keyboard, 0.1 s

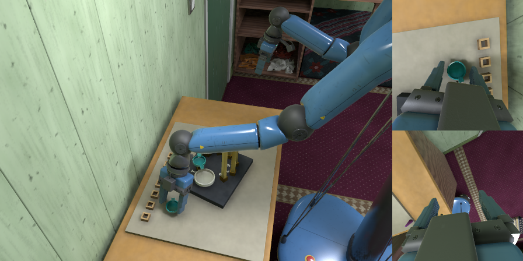R 262 782 1225, -15 98 8, 47 0 88, 94. L -104 889 605, -19 94 -28, -83 0 56, 60. Camera 935, -2 69 73, 100 3 0

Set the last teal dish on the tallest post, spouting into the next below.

L> f3
